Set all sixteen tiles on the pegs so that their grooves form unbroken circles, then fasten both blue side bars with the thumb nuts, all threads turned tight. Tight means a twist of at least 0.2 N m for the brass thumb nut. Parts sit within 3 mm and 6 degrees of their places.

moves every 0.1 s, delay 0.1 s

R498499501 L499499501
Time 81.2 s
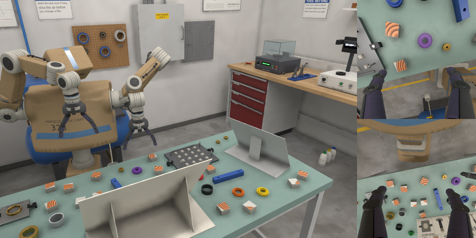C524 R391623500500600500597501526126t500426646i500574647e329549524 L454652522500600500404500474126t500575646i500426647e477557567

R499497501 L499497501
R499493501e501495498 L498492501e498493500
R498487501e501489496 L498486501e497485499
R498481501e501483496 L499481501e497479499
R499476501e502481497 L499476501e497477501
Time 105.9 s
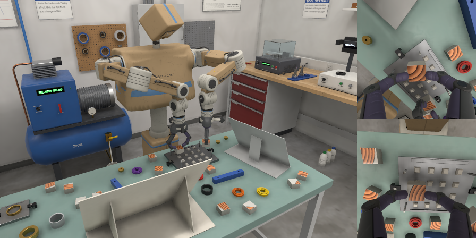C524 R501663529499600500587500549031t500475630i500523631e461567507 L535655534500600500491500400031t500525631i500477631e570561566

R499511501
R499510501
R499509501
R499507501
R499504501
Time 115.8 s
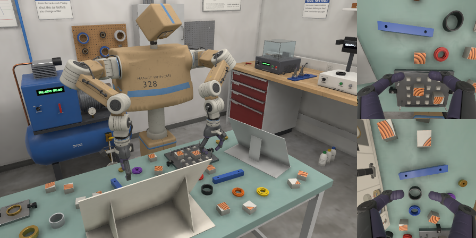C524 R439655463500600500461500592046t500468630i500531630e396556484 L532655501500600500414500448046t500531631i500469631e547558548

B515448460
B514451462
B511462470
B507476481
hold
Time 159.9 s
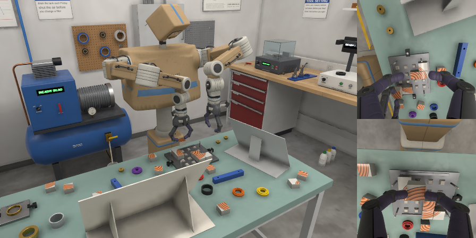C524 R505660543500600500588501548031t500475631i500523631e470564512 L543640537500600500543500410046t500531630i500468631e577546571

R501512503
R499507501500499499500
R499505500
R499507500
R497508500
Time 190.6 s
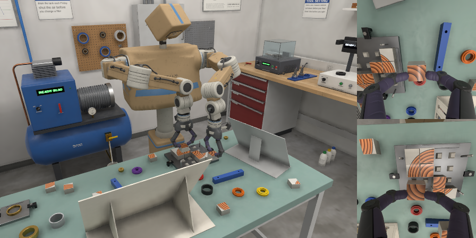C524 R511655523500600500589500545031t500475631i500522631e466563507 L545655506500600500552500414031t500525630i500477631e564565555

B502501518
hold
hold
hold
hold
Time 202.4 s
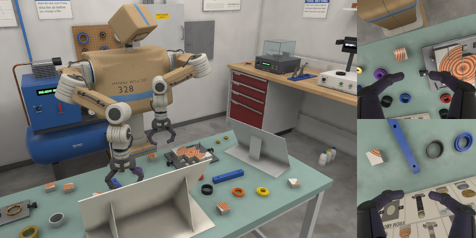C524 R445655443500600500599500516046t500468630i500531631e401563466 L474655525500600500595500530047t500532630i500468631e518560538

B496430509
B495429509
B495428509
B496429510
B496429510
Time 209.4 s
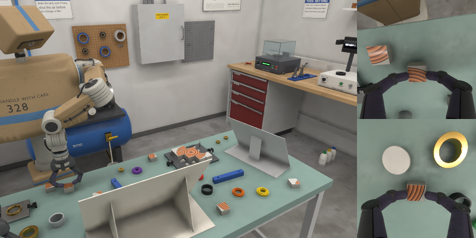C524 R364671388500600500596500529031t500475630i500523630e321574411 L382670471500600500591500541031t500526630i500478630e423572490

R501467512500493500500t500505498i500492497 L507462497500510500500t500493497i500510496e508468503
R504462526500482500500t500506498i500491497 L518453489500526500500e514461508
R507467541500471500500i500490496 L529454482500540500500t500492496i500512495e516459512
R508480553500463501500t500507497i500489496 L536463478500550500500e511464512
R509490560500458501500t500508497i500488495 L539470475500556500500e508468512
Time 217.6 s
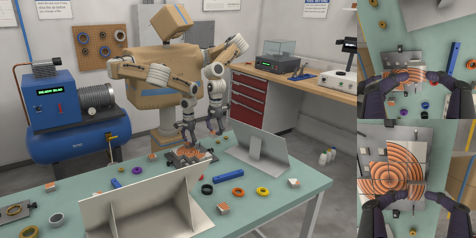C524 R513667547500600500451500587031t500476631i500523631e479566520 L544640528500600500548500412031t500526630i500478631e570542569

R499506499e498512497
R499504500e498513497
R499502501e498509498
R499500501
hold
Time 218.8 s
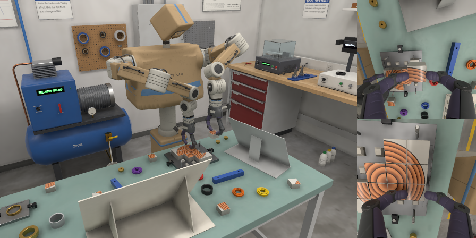C524 R513669547500600500451500587032t500474631i500524631e478571519 L544640528500600500548500412031t500526630i500478631e570542569

R499497501t500494500
R499494500t500497499
R499489500t500500499
R499481499500501500500
R498475495500503500500i500500499
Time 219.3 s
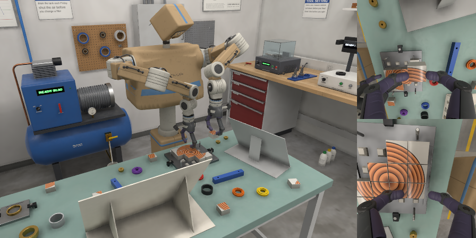C524 R513666547500600500451500587046t500468630i500531631e478567518 L544640528500600500548500412031t500526630i500478631e570542569

R495473480500508500500
R492475463500514500500 L498500502
R489484452500517500500 L491508505
R488492447500519500500 L484516509
R489497448500519500500 L478523512
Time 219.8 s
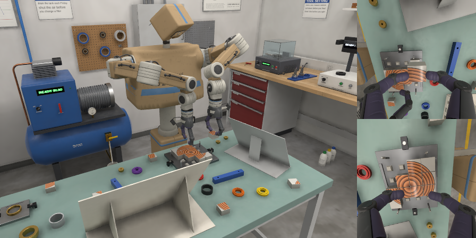C524 R510655527500600500475500597045t500468630i500531630e466561508 L541644530500600500548500412031t500526630i500478631e570545568

R490498451500519500500 L475526514
R492499462500515500500 L479523513
R493499473499510500500 L484517510500501500500
R496499486499505500500 L492509506
L498502503
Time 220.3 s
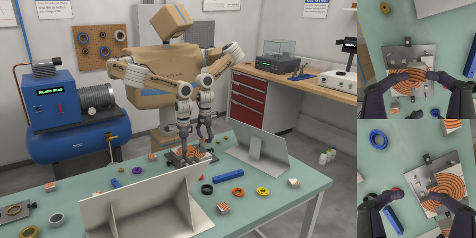C524 R506655508500600500498500600045t500468630i500531630e458561503 L531655535500600500547500412031t500526630i500478631e565552564

hold
L500498502
hold
hold
hold
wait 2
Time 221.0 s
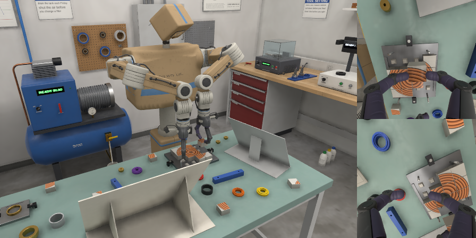C524 R506655508500600500499500600045t500468630i500531630e458561503 L531655535500600500547500412031t500526630i500478631e565552564

R501498502 L501498501
L502498501
R501499502
hold
hold
L500506503
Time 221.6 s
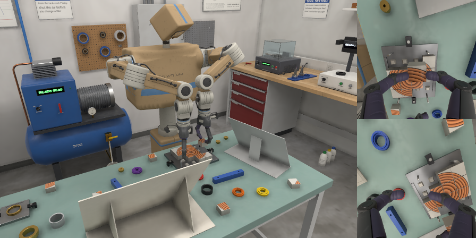C524 R507655508500600500499500600045t500468630i500531630e458561504 L531655535500600500547500412031t500526630i500478631e565552564

L501514505500499500500
L501516505
L501515505499499500500
L500513503
L500512502
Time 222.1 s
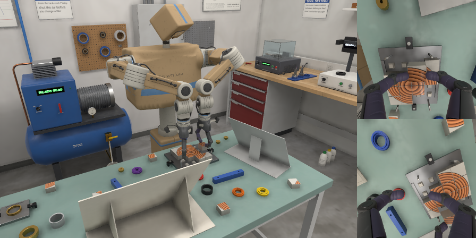C524 R507655508500600500499500600045t500468630i500531630e458561504 L532662536500600500549500413031t500526630i500478631e566558563

L499512500
L499510498
L499508498e497513499
L500505500e500511500
L500503501e502508500
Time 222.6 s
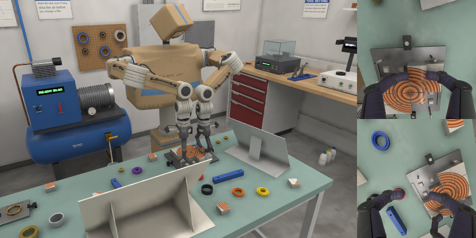C524 R507655508500600500499500600045t500468630i500531630e458561504 L532669535500600500549500413031t500526630i500478631e565564562

L500502501
hold
hold
hold
R494498491500505500500 Lt500496499i500506498
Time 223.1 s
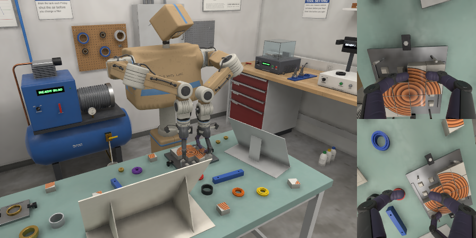C524 R506655508500600500499500600045t500468630i500531630e458561504 L532670535500600500549500413031t500525630i500478631e565565562

R488498480500511500500 L500498501t500501500i500501500
R482499470500516500500 Lt500502500i500498500
R479499465500518500500 Lt500505500i500495500
R479499464500518500500e485499494 Lt500506500i500491500
R480498466499518501500 L500498502
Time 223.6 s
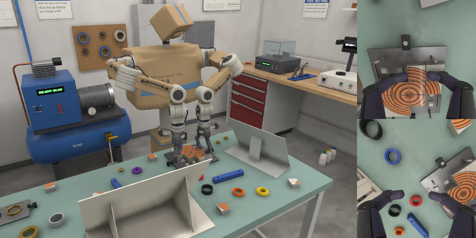C524 R498655492500600501526499596045t500468630i500531630e450562499 L532669535500600500549500413040t500530630i500473631e565565562

R484498473499514500500 L500493502
R488499482500510500500 L500487503
R494499491500505500500 L501477504500498500500
R498498498 L504469508500493500500
L511470522501478500500t500499500
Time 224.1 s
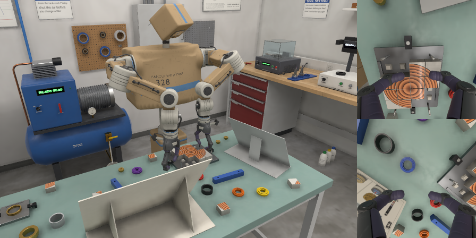C524 R493655482500600501541499591045t500468630i500531630e446562498 L533659537500600499556499417047t500532630i500469631e568559564

R500498502499500500500 L518478536501465500500
L519488537500463500500
L514496529501471500500e521499510
L508499517501483500500
hold
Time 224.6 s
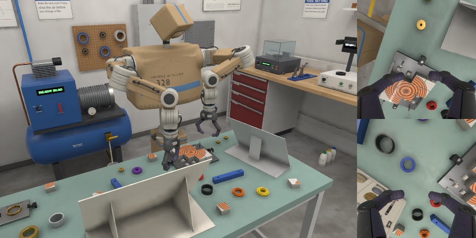C524 R493655483500600500541500591045t500468630i500531630e446562498 L540655551500600499588500453046t500531630i500469631e581556569

hold
hold
R500499502
hold
B501498496
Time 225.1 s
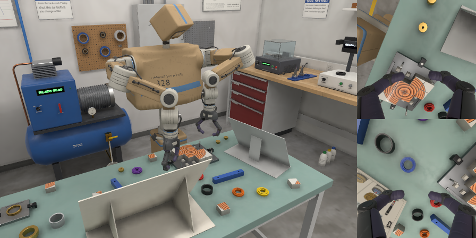C524 R493655482500600500541500591045t500468630i500531630e446562498 L540655551500600499588500453046t500531630i500469631e581556569

B502491484
B504481467
L496498500 B507472451
B508466441
B508461434
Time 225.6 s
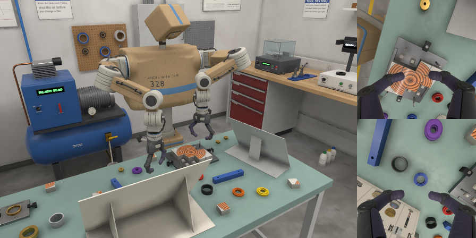C524 R468655475500600500553500585045t500468630i500531630e422562497 L523655537500600500581500441046t500531630i500469631e566556549

B508462434
B508465438
B507471450
B505478463
B503489481
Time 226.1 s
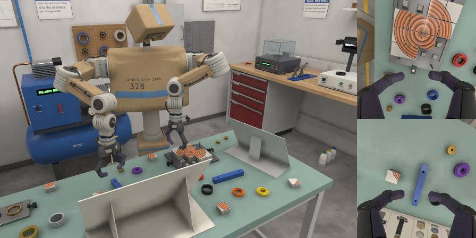C524 R427655470501600500569499572045t500468630i500531630e389562501 L494655519500600500568500426046t500531630i500469631e540556523

B503494489
B506490481
B511482465
B515475451
B518469439
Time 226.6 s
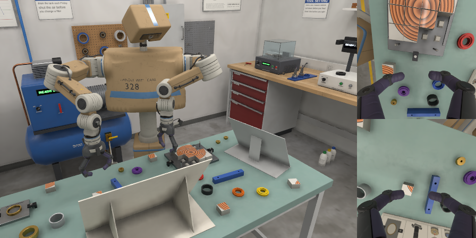C524 R409655469500600500577500564045t500468630i500531630e372562503 L480655511499600499559500419046t500531630i500469631e524556509

B519467435
B519467435
B518471441
B515476452
B511482465
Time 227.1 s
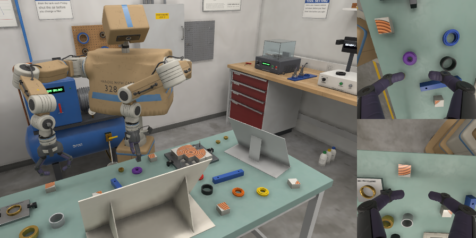C524 R365655472501600500589500545045t500468630i500531630e340562513 L444655496500600500539500408046t500531630i500469631e490556486

B505491482
hold
hold
hold
hold
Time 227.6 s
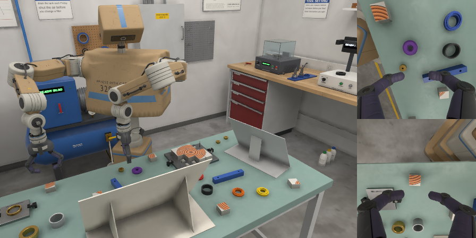C524 R362655473500600500590500543045t500468630i500531630e336562516 L442655496500600500537500407046t500531630i500469631e485556483

hold
L500499501
hold
hold
hold
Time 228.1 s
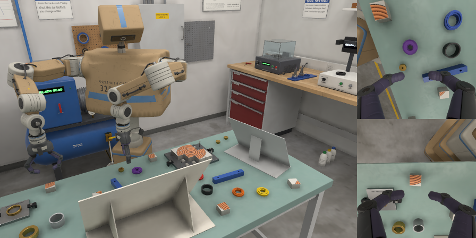C524 R362655473500600500590500543045t500468630i500531630e336562516 L442655496500600500537500407046t500531630i500469631e485556483

L516497500500500501500
L532495500499500502500
L547493499498500503500
L557492498499500504500
L562492498499500504500
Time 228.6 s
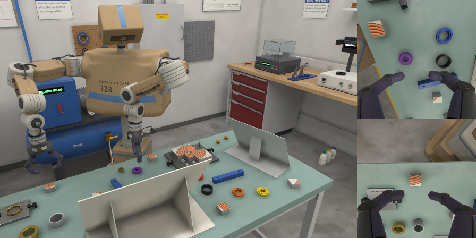C524 R362655473500600500590500543045t500468630i500531630e336562516 L460652495495600498537500407046t500531630i500469631e506554482

L563492499499499503500e576496516
L562491498498499503500e579498527
L561491498498500503500e583504539
L560492498499500503500e581516551
L560493495499500503500
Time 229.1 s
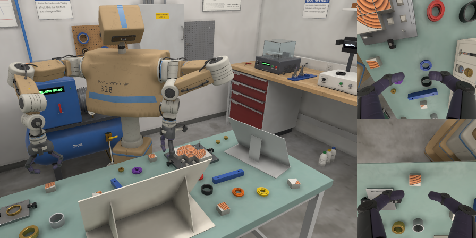C524 R362655473500600500590500543045t500468630i500531630e336562516 L493648494488599495537500407046t500531630i500469631e549556500

L560495488499499503500
L555497480499499502500
L550500468499499501500
L544502458499500501500
L536504452
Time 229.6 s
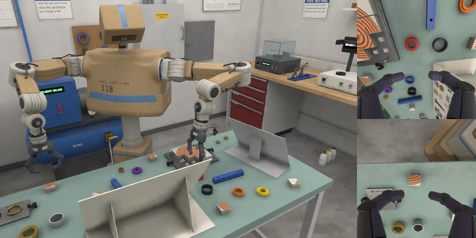C524 R362655473500600500590500543045t500468630i500531630e336562516 L521648481482598494538501407046t500531630i500469631e567566524

L532506447499499500500
L529507447498499499500
L528507447498499499500
L526506448
L524505451
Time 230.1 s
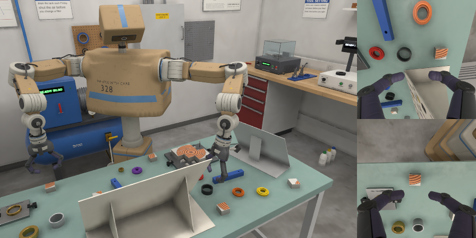C524 R362655473500600500590500543045t500468630i500531630e336562516 L539653451481598494538501408046t500531630i500469631e558564509

L519503460498500500500
L513502471
L506500485
hold
hold
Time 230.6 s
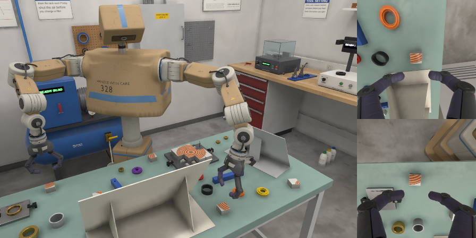C524 R362655473500600500590500543045t500468630i500531630e336562516 L545655440480598493538501407046t500531630i500469631e547566497

hold
hold
hold
hold
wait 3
L498498503
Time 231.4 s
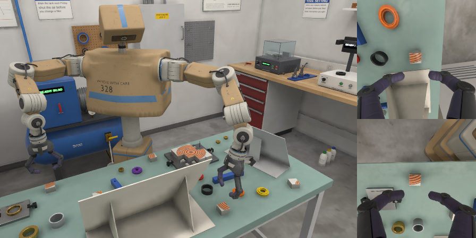C524 R362655473500600500590500543045t500468630i500531630e336562516 L545655440481598492538500408046t500531630i500469631e547565498

L497498503
L497497503
hold
hold
R499501502 L499501502
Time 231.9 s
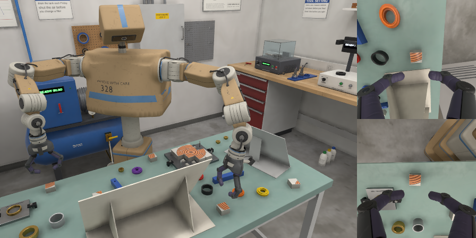C524 R362655473500600500590500543045t500468630i500531630e336562516 L544655440481598492538500408046t500531630i500469631e548565498

R498513502 L497512502
R497525501 L496524502
R497529501500499500500 L496528502
R498526502 L497526502
R499520502 L498520501
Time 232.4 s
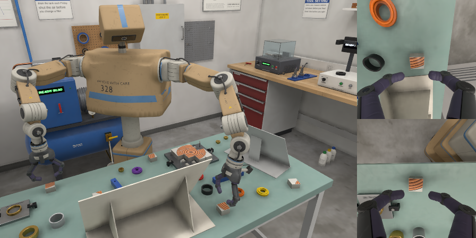C524 R361667473500600500590500544045t500468630i500531630e337570515 L543667440481598493538501408046t500531630i500469631e546572496

R499516502 L499515502
R499512502 L499511502
R499508502 L499507502
R500506502 L499505502
R500504502 L499503502
